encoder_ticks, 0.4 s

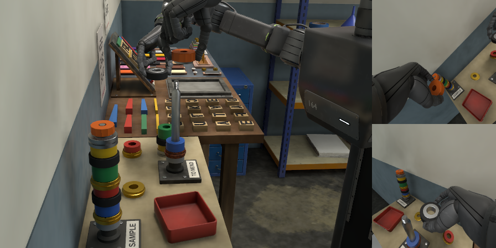R joints 111 63 -91 115 -89 54 -109, 514 -142 1091, 0 59 -81, 100 0 0, 28, tips 12 12 104, 13 67 105, 5 38 53, -8 35 48, -18 34 43. L joints 135 36 -105 87 107 -71 30, 549 119 1194, 0 0 -100, -93 36 0, 20, tips 12 -17 104, 12 -61 105, 5 -37 53, -8 -36 47, -18 -35 42. Torso joints 643. Base. Camera 782 724 1346, -34 -86 -39, -93 36 3
3309,2760,1011,3361,1034,2662,802,28,12,12,104,13,67,105,5,38,53,-8,35,48,-18,34,43,3582,2453,849,3034,3265,1236,2388,20,12,-17,104,12,-61,105,5,-37,53,-8,-36,47,-18,-35,42,643,0,0,2048

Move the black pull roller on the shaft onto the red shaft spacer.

3189,2824,988,3265,1071,2562,592,13,15,34,100,15,45,101,5,38,53,-9,34,48,-18,34,43,3583,2453,849,3034,3265,1235,2389,5,13,-39,98,15,-40,99,5,-37,53,-8,-35,48,-18,-35,42,644,0,0,2048
